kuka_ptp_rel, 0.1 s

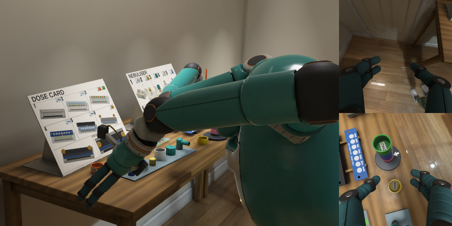R joints 80 13 99 115 -83 -80 112, 192 -624 116, -33 -34 -88, -74 68 1, 66, tips 0 -43 145, 12 41 147, -12 40 147. L joints 45 112 -39 130 -97 37 -60, 451 342 203, 58 -21 -79, -34 -94 0, 65, tips 0 42 146, 12 -40 147, -12 -40 147. Torso joints 465. Base. Camera 257 1186 602, 5 -97 -25, -100 -6 3

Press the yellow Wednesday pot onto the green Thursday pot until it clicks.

R: PTP_REL {A1 0.16, A2 0.23, A3 0.28, A4 -1.71, A5 -1.46, A6 -0.84, A7 5.22}
R: GRIP(66.5)
L: GRIP(65.4)
